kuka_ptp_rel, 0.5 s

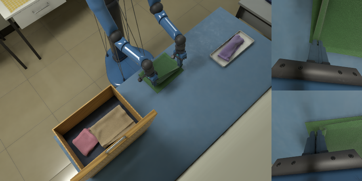R joints -5 23 68 3 -77 -86, 627 -160 885, 24 7 -97, -97 0 -24, 7. L joints -10 24 66 6 -75 98, 629 98 886, 25 -15 -96, -97 0 -25, 3. Torso joints 786. Base. Camera 1214 -689 2425, -37 23 -90, 64 77 -7

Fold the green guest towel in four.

R: PTP_REL {A1 0.12, A2 0.23, A3 -0.92, A4 0.19, A5 0.70, A6 0.10}
R: GRIP(6.7)
L: PTP_REL {A1 0.07, A2 0.36, A3 -1.12, A4 0.05, A5 0.71, A6 -0.15}
L: GRIP(0.1)
